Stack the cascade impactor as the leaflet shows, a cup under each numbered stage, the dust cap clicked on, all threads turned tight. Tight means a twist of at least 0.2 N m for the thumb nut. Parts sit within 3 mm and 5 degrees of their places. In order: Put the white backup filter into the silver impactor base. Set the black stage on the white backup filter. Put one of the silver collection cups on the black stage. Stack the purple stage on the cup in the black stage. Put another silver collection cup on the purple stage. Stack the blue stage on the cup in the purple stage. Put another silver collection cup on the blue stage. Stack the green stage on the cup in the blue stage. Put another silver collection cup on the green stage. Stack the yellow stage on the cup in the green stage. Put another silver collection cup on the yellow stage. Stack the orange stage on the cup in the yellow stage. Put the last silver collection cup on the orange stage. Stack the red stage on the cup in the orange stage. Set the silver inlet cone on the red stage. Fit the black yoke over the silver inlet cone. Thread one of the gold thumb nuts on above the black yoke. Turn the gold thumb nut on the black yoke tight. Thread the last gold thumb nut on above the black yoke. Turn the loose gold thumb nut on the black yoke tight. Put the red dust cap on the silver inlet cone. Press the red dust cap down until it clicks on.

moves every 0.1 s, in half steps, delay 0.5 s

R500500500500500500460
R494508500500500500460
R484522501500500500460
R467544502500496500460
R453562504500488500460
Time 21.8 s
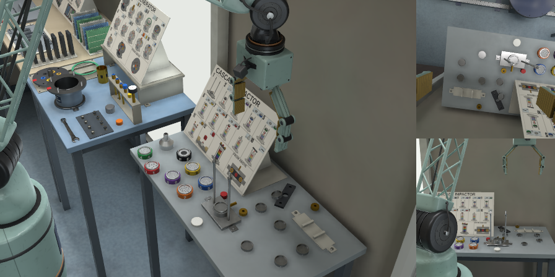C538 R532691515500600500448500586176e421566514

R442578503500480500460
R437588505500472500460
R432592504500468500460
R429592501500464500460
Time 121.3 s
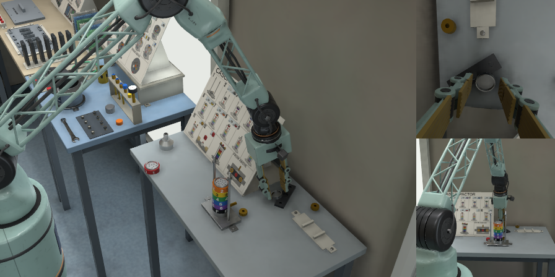C538 R555786561520598505410520461050e472606541

hold
hold
hold
hold
hold
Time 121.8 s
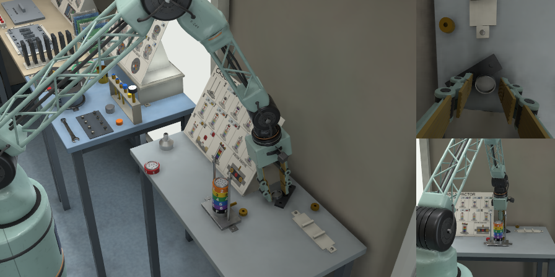C538 R556787561520598505410520461050e473608541

hold
R500500500500500500496
hold
hold
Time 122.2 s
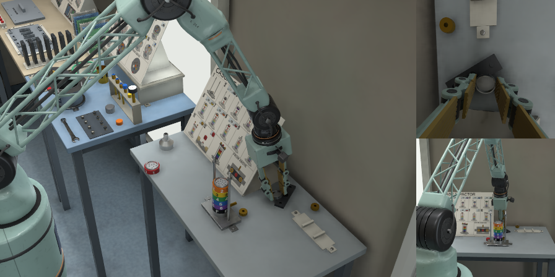C538 R556787561520598505410520461037e473608541

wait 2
R498486501
R496468499
R480446498
R465434496501498502500
R448424493502496506500
R438418490501492510500
R434418485502490518500
R437416478503488524500
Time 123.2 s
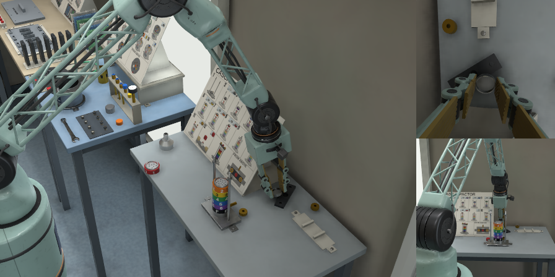C538 R555783561520598505410521461037e471605541

R437418472503488529500
R435420468503486529500
R432430465504488526500
R429442461505488522500
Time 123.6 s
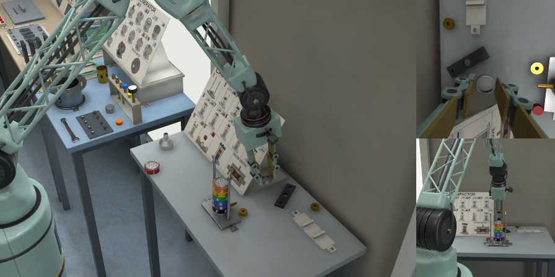C538 R544767560518598507411519458037e459593538

R431458461507490517500
R436472463506490513500
R443490465505492509500
R453502469504494507500
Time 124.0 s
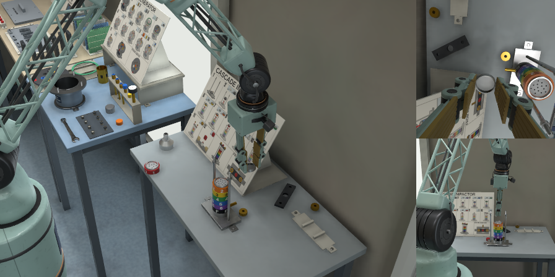C538 R528748553499599510414505449037e446581529

R468522472504496507500
R487540479504496505500
R496546489
R501538496499498503500
